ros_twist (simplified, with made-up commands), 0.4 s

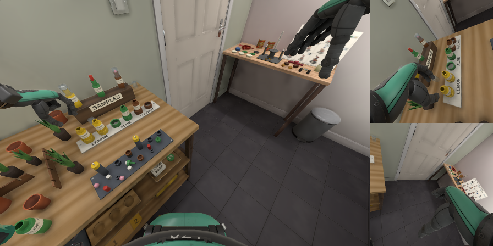R 425 -275 349, 0 -1 -100, 100 0 0, 96, tips 15 -12 123, 21 106 124, 4 106 125, -13 107 122, -28 104 102. L 435 421 150, 1 0 -100, -99 16 -1, 39, tips 15 -20 124, 24 -74 125, 6 -73 125, -10 -41 64, -22 -40 57. Base. Head 0 42. Camera 132 0 464, 66 0 -75, 0 -100 0

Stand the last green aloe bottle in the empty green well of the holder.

right_twist: {linear: {x: 0.000, y: 0.000, z: 0.000}, angular: {x: 0.00, y: 0.00, z: 0.00}}
right_gripper: {position: 0.096}
right_thumb: {thumb_x: 0.000, thumb_y: 0.000, thumb_z: 0.000}
right_index: {index_x: 0.000, index_y: 0.000, index_z: 0.000}
right_middle: {middle_x: 0.000, middle_y: 0.000, middle_z: 0.000}
right_ring: {ring_x: 0.000, ring_y: 0.000, ring_z: 0.000}
right_little: {little_x: 0.000, little_y: 0.000, little_z: 0.000}
left_twist: {linear: {x: -0.001, y: 0.000, z: 0.005}, angular: {x: 0.00, y: 0.00, z: 0.00}}
left_gripper: {position: 0.040}
left_thumb: {thumb_x: 0.000, thumb_y: 0.000, thumb_z: 0.000}
left_index: {index_x: 0.000, index_y: 0.000, index_z: 0.000}
left_middle: {middle_x: 0.003, middle_y: -0.002, middle_z: 0.000}
left_ring: {ring_x: 0.000, ring_y: 0.001, ring_z: 0.003}
left_little: {little_x: 0.000, little_y: 0.000, little_z: 0.000}
cmd_vel: {linear: {x: 0.000, y: 0.000}, angular: {z: 0.000}}
head: {pan: 0.00, tilt: 0.00}
